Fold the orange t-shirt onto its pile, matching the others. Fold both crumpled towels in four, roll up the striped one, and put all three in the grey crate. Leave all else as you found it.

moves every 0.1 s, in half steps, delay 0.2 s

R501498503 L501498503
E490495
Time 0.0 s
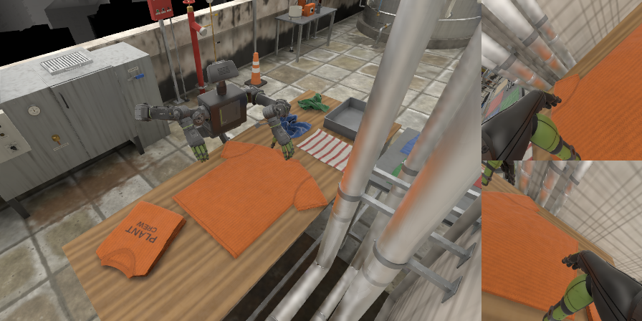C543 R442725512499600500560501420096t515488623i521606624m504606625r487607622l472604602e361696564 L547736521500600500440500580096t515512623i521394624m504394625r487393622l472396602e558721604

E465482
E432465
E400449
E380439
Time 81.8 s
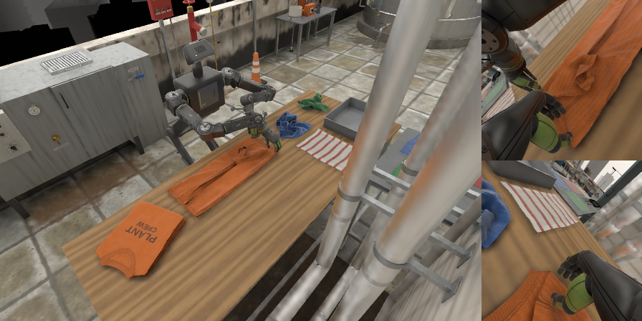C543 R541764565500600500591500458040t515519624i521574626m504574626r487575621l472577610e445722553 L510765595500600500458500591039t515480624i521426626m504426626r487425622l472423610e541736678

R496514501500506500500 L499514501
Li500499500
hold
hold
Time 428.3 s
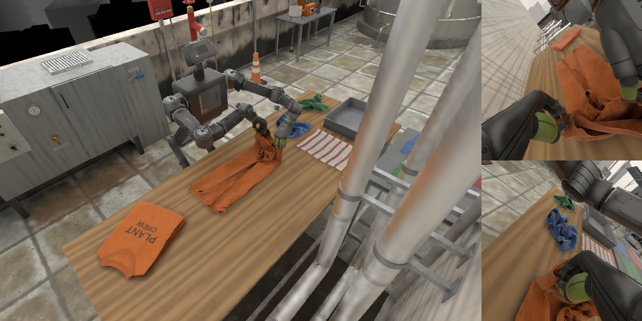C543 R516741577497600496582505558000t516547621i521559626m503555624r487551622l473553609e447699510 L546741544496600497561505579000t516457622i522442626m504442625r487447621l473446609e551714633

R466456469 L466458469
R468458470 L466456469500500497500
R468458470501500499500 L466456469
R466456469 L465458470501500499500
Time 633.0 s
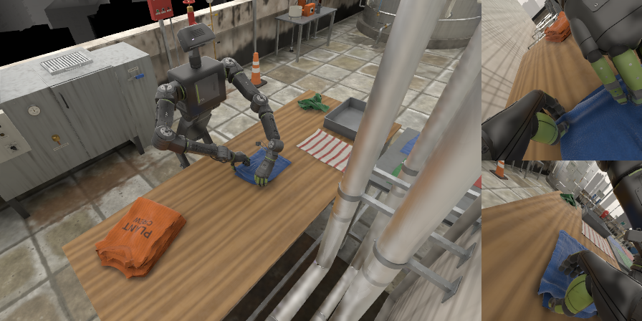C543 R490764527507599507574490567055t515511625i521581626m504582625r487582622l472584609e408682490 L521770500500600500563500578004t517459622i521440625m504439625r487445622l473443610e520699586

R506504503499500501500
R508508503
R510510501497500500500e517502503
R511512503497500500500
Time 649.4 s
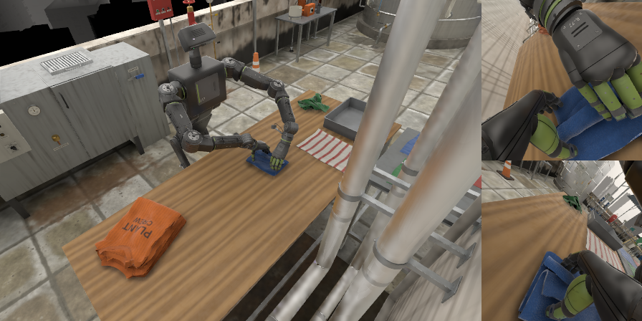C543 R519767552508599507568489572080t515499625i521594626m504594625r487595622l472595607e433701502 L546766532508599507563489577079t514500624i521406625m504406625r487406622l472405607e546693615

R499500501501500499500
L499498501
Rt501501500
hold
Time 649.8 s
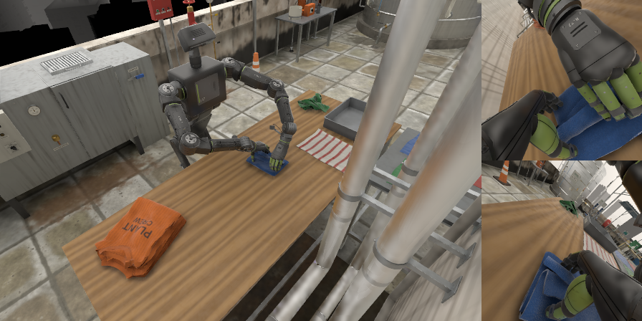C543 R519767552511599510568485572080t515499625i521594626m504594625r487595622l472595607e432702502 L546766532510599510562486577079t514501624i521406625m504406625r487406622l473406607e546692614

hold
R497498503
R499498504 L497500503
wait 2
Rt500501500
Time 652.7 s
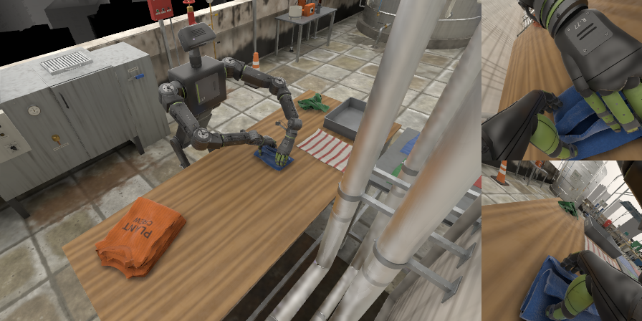C543 R530767566510599510568486572080t515499624i521594626m504594625r487595622l472595607e445703511 L555767543510599510563486577080t514501624i521406625m504405626r487406622l473406607e549693623

Li501500500
hold
R497496500t500503500i500499500m500499500r500495500l500496502 L499494501
R499492501t500508501i500496501m500498500 L499490501
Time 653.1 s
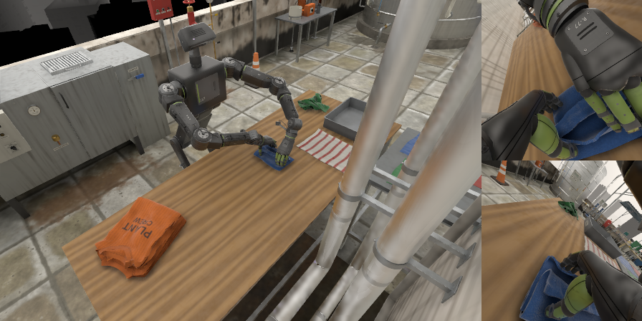C543 R530767566510599510568486572080t515499625i521594626m504594625r487595622l472595607e445703511 L555767543510599510563486577080t514501624i521406625m504406625r487406622l473406607e549693623

R500490503t500513501i500493501m500496500 L499488501
R501488504t500510500r500498500l501498501 L500488503
R501490504t500504500i500498500r500498500 L501488504
R503494506t500499499i500500499r500496500l500497501 L500492506
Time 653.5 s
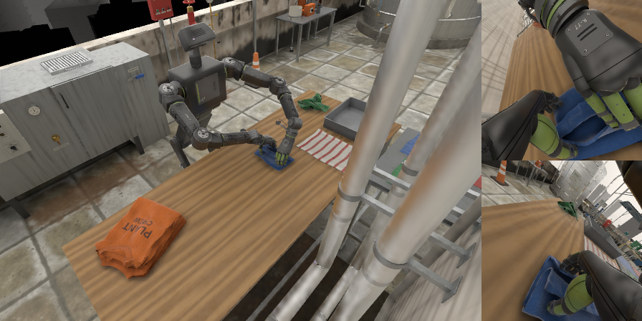C543 R530766566510599510568486572067t515508626i521589627m504591625r487590622l472592608e445702511 L556766543510599510563486577080t514501624i521406625m504406625r487406622l473406607e549692623

R504496507i500500499m500498500r500496500l500496500 L501496507
R504498507t500497499r500496500l500497500 L503498508
R506498508t500499500i500499500m500497500r500496500l500497499 L504498510
R508498511t500491500i500507500m500505500r500510500l500509497 L506498511
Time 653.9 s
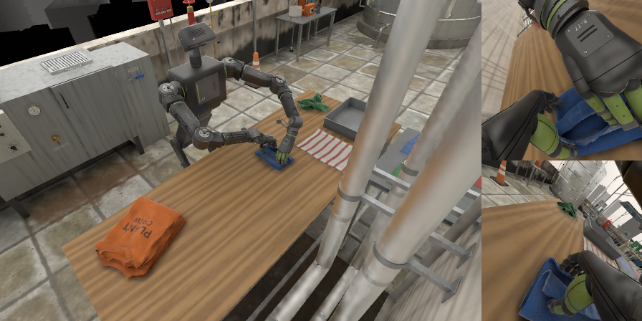C543 R532765567510599510568485572065t515509625i521587626m504589626r487585622l473584611e446702512 L557765545510599510563486577080t514501624i521406625m504406625r487406622l473406607e550691625

R510496513m500506500l499510497 L507498513
R510498513l499510497 L507498513
R510498516 L508498514e503494503
R513498518 L510496516
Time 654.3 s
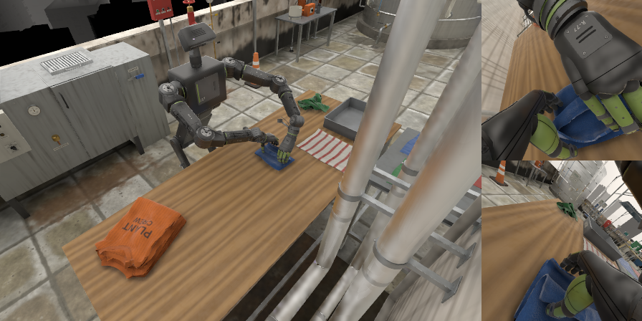C543 R535765570510599510568485572078t515500625i521594626m504594626r487594622l472594607e449702515 L559765547510599510563486577080t514501624i521406625m504406625r487406622l473406607e550692627

R513498516 L510496516
R510496513 L507498513
R504498507 L503498508
hold
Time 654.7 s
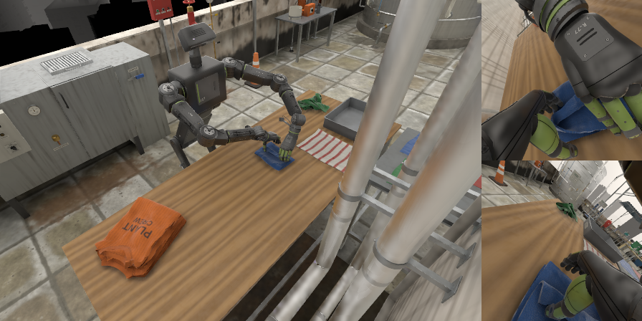C543 R538765573510599510568485572080t515499625i521594626m504594626r487595622l473594608e452703518 L561765550510599510563486577080t514501624i521406625m504406625r487406622l473406607e551691629

R497498500
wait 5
R496496499
hold
hold
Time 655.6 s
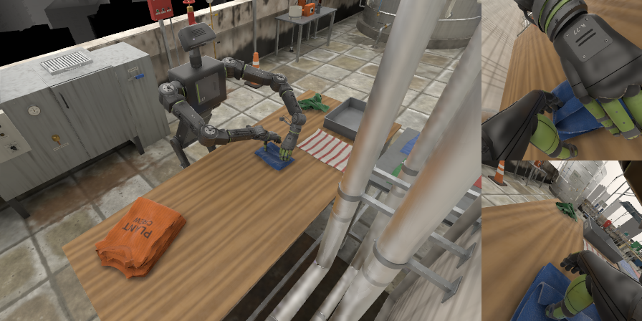C543 R538765573510599510568485572080t515499625i521594626m504594626r487595622l473594608e452703519 L562765551510599510563486577080t514501624i521406625m504406625r487406622l473406607e551691629

hold
R501498504 L501498504
R506498511 L506498508
R510498516 L510498516
R514498517 L511498520
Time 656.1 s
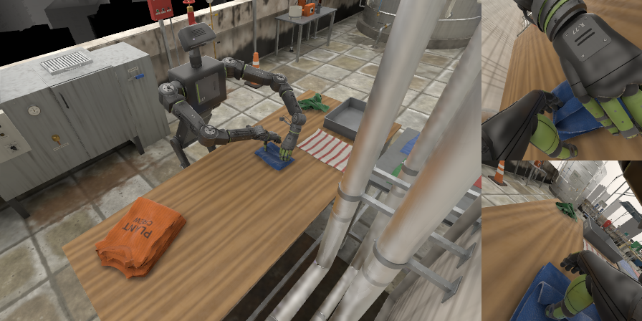C543 R538765573510599510568485572080t515499625i521594626m504594626r487595622l473594608e453703519 L562765551510599510563486577080t514501624i521406625m504406625r487406622l473406607e551691630

R516498521 L511498520
R514498520e513516527 L513498518
R516498518e513514527 L513498518
R516498518 L513498518
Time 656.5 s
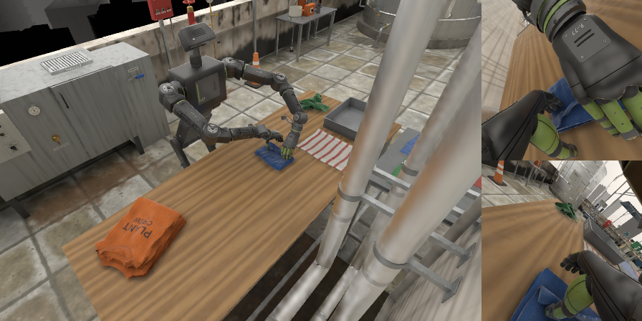C543 R542766577510599510568486572080t515499625i521594626m504594626r487595622l473594608e456703523 L565765555510599510563486577080t514501624i521406625m504406625r487406622l473406607e552691632

R516496518 L511496517
R514496520 L513496518
R516496518 L513496518
R517496520 L511496517
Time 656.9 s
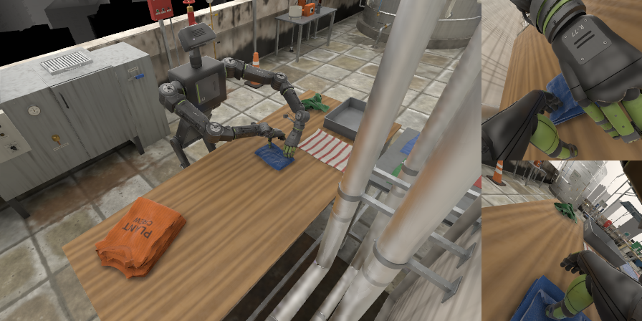C543 R547766582510599510568486572080t515499625i521594626m504594626r487595622l473594608e460705529 L569765559510599510563486577080t514501624i521406625m504406625r487406622l473406607e552691636

R517496520 L511496517
R514494520 L511494517
R513492518 L511494517
R513490516 L510492516
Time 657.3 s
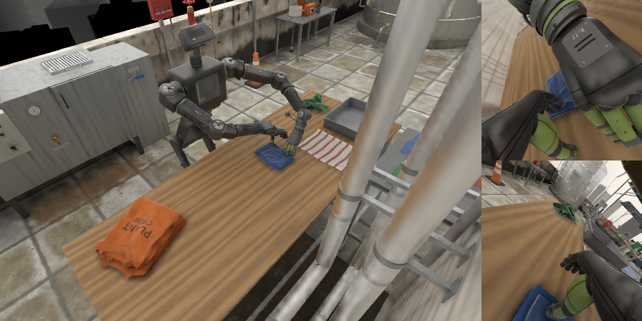C543 R550765585510599510568485572080t515499625i521594626m504594626r487595622l473594608e462705534 L572765562510599510563486577080t514501624i521406625m504406625r487406622l473406607e553691637

R510486513 L508486511
R508482511 L507480510e503486503
R506476508 L507476510
R504472510 L506472508
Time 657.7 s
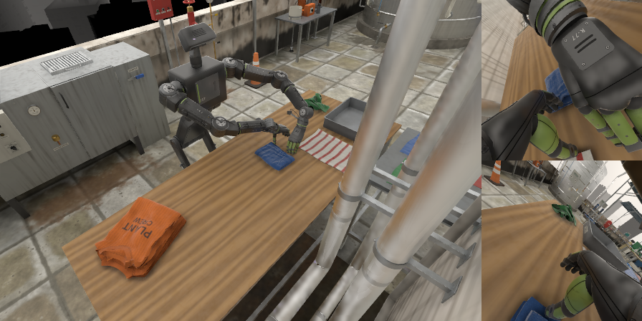C543 R554764589510599510568485572080t515499625i521594626m504594626r487595622l473594608e465704539 L575764566510599510563486577080t514501624i521406625m504406625r487406622l473406607e553690639

R503474506 L503474506
R500480503 L501480504
R499488501 L500488503
hold
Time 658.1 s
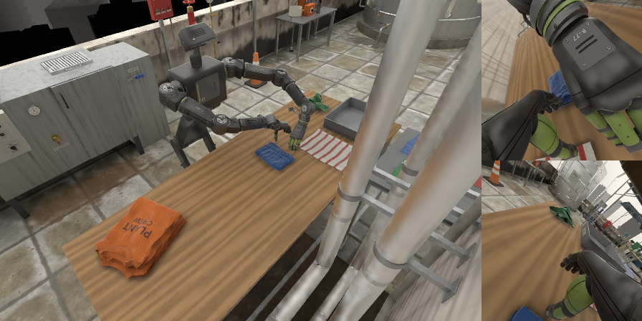C543 R556759591510599510568485572080t515499625i521594626m504594626r487595622l473594608e467701540 L576758568510599510563486577080t514501624i521406625m504406625r487406622l473406607e554687641

hold
hold
R489482492499506501500t500502500i500499500m500499500r500499500l500502499 L496484501500496500500i500501500l500499500
R477466480497514503500t500507501i500497501m500498500r500498500l500501500e492470455 L496468504496490501500t501499500r500501500l499500500
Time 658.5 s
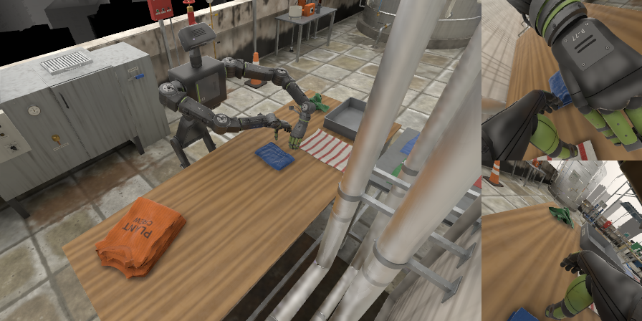C543 R556758591510599510568485572080t515499625i521594626m504594626r487595622l473594608e467701540 L577757568510599510562486577080t514501624i521406625m504406625r487406622l473406607e554687642

R466450466497522506500t500503500i500499500m500499500 L496450507494482503500t501494501i499503501m500502500
R458440460499528507500t500509500i500495500m500497499r500498500l499500500e476460434 L496440510494478506500t500497500i500502500m500503500r500502500l500501501
R453438456496530507500t500500499i500501500m500499500l500499500e473464439 L494436511492478506500t500493500i500504500m500502500
R455440455494532508500t500509500i500496500m500495500r500498500l500498501 L492442511492478506500t500500499i500502500m500502500r500503500l501502501
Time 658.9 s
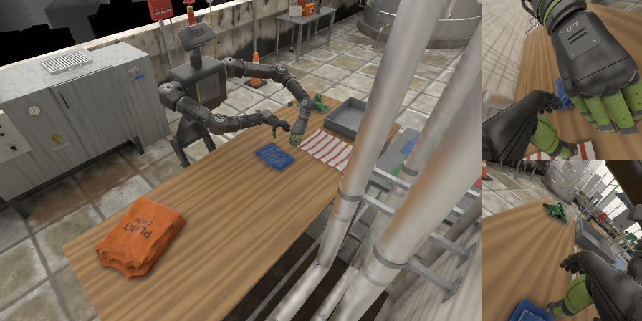C543 R550748584508599507579490561071t515505625i521591626m504592625r487593622l472594607e463693527 L576748569507599508553490584074t515497625i521408626m504408625r487407622l472406607e555683648

R453444453496532510500t500496499i500500499m500499500 L492446511493478504500t500494500i500503500m500503500
R452450452497532508500t500497500i500498499m500499500r500498500 L490452513494478506500t500501500i500499500m501500500r500502500l500501500
R451458450497530508500 L489458511494476506500i500500499m500501500
R449464449499530507500t500499500m500499500r500498500l500499500 L487462510493476504500i500501500m500501500r500501500
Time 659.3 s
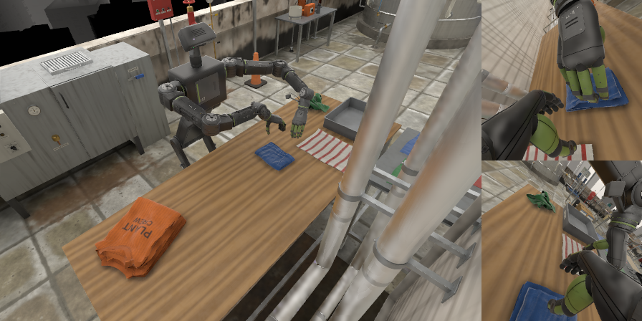C543 R540737574503600501591496541068t515506624i521589625m504589625r487591622l472592608e456684515 L575737571502600503539497592067t515493625i521411626m504410625r487410622l473408608e554679658

R445468448499528504500 L484468510496474501500t500501500m500502500e494482534
R445470448499526501500i500499500l500499500 L480472508500474500500m500501500r500502500l500501501e493480533
R445472445499526501500t500501500m500499500r500499500 L476472507500474500500t500495500i500503500e493482530
R443474443501528501500i500499500r500499500l500499501 L473472507500474500500t500501500i500499500
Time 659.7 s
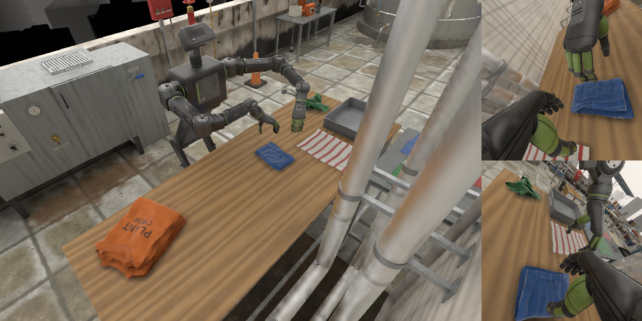C543 R529730562501600500598499520069t515505624i521589625m504589625r487589622l472591608e447679505 L572730573500600500520500598068t515495625i521412626m504411625r487411622l473409608e553675666

R443474443501528501500t500505500i500496500m500498500r500499500e449478466 L470474504500472500500t500495500i500502500m500502500
R441474443500526500500t499500500i500499500m501500500r500498500 L466474503500472500500t500500499i500500499m500501500r500501500l500501500
R439476442499526501500t500504500i500497500m500498500r500499500l500499500 L462476504500474500500t500495500i500503500m500501500
R441476441499526501500t500500499i500500501r500499500l500499500 L459476501500474500500t500501500i500501500m500502500r500502500l500501500
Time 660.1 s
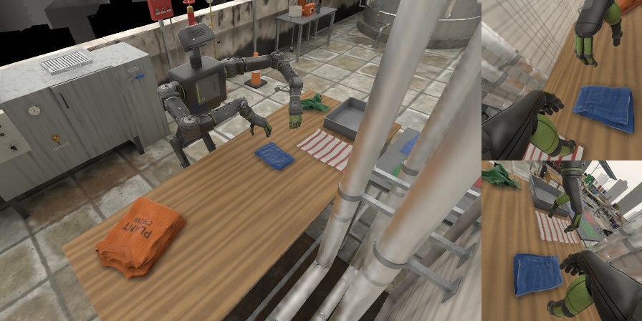C543 R516725549501600500600499499064t515508625i521586625m504587625r487588622l472590609e434675497 L566725574500600499499501600063t515491624i521414625m504412625r487412622l473411609e551673672

R439482439500526500500t501500500r500499500l500499500 L456480499501472501500r500501500
R438482438500526500500t500499500m500499500l500499500 L453482499501472501500m500502500r500501500l500501500
R435484438501526501500i500499499r500499500 L451484499500472500500
R434486436501526501500t500501500m500499500r500499500l500499500e428488484 L448486499500472500500t500499500i500501500r500501500
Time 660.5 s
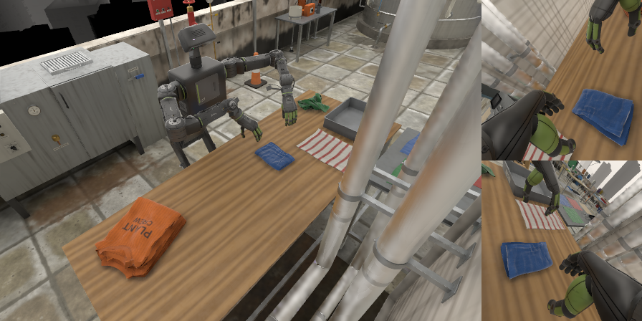C543 R505721538501600500598499482063t515508624i521586626m504586625r487587622l472588609e424673493 L558721574500600500482500598062t515492624i521415625m504414625r487413622l473412609e550671674

R432490435499528501500t500506500i500501500m500498500r500499500e426486489 L445488499500474500500m500501500r500501500
R436492436499526501500t500502500i500499500m500499500r500499500 L445492496500474500500r500501500l500501500
R446496449500520500500i500499500r500499500 L453496496500478500500
R460496463500514500500t500498500 L466496497500484500500
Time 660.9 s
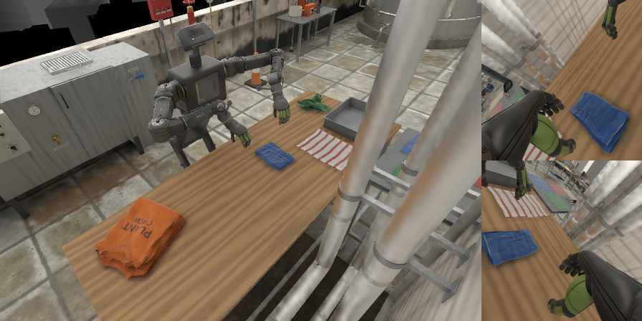C543 R491718523500600500592500462059t515511624i521586625m504584625r487586622l472587609e407671489 L547718574501600500462501593061t515491624i521415625m504415625r487414622l473412609e551669673

R479498482500508500500 L483498500
L494498503
hold
R499498501 L499498501
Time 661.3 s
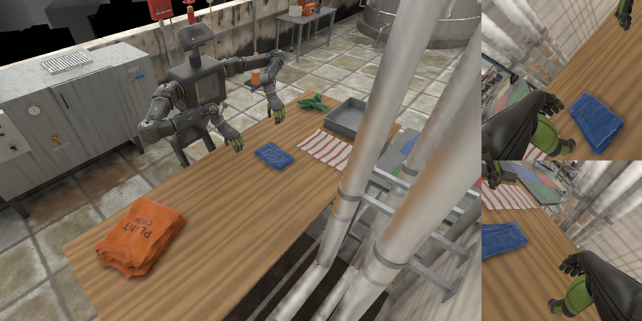C543 R484718516501600500588499453060t515510624i521584625m504584625r488585622l472587609e396671489 L541718573501600500454501589061t515491624i521415625m504415625r487415622l473413609e552669669

hold
hold
B500503500
R499498501 B499508500
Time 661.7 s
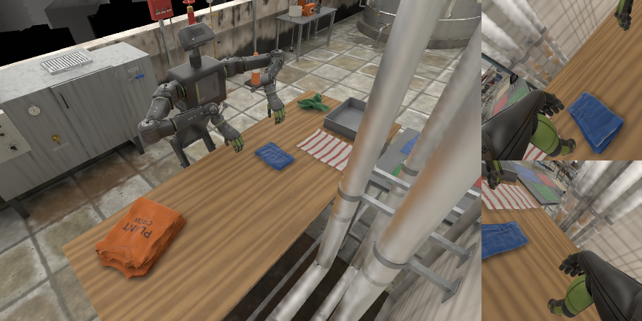C543 R484718517500600500588500453060t515509624i521584625m504584625r488585622l472587609e396671489 L541718573501600500454501589061t515491624i521415625m504415625r487415622l473413609e552669669

B497514500
R503498506499500501500 B496520500
B495526500
B494531500
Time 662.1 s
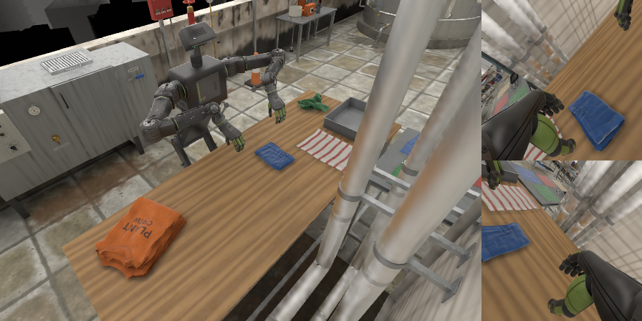C543 R487718521500600500589500453060t515509624i521584625m504584625r488585622l472587609e399671493 L544718577501600500454500589061t515491624i521415625m504415625r487415622l473413609e555669674

B493535500
B492540500
B491545500
B491549500
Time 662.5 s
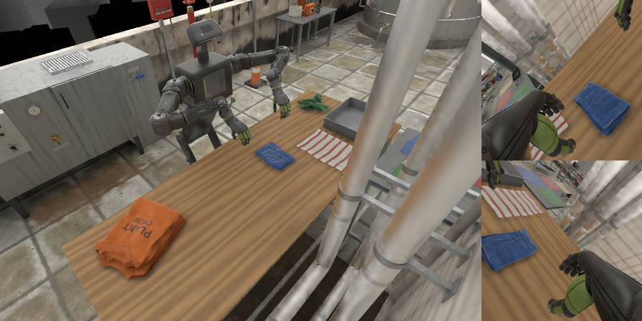C543 R496718534500600500589500453060t515509624i521584625m504584625r488585622l472587609e408671506 L553718591501600500454500589061t515491624i521415625m504415625r487415622l473413609e564669686

B490552500
B489556500
B488559500
B488561500
